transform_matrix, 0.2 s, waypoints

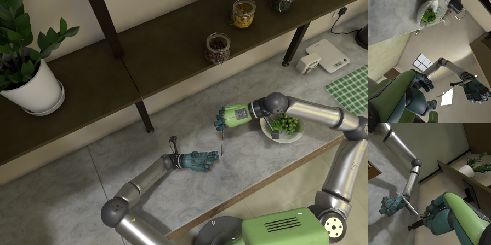R 487 -47 1299, 33 38 -87, -1 92 40, 0, tips 16 37 124, 23 53 125, 5 48 125, -10 43 56, -22 42 51. L 425 16 1210, -33 -39 86, 26 83 48, 26, tips 15 -26 125, 23 -67 126, 6 -67 125, -10 -40 66, -21 -39 60. Camera 148 189 2173, 42 -12 -90, -38 -93 -5
right matrix: -0.944 -0.012 0.329 0.487 0.120 0.918 0.377 -0.047 -0.307 0.395 -0.866 1.299; gripper: 0.000; thumb: 0.016 0.037 0.124; index: 0.023 0.053 0.125; middle: 0.005 0.048 0.125; ring: -0.010 0.043 0.056; little: -0.022 0.042 0.051
left matrix: 0.906 0.261 -0.334 0.425 -0.386 0.835 -0.393 0.016 0.176 0.484 0.857 1.210; gripper: 0.026; thumb: 0.015 -0.026 0.125; index: 0.023 -0.067 0.126; middle: 0.006 -0.067 0.125; ring: -0.010 -0.040 0.066; little: -0.021 -0.039 0.060

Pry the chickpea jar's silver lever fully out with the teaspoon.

right matrix: -0.944 -0.024 0.330 0.481 0.114 0.913 0.391 -0.041 -0.311 0.406 -0.859 1.301; thumb: 0.016 0.047 0.121; index: 0.022 0.048 0.124; middle: 0.005 0.042 0.121
left matrix: 0.906 0.261 -0.334 0.425 -0.385 0.835 -0.393 0.016 0.176 0.484 0.857 1.210; gripper: 0.025; index: 0.024 -0.067 0.125
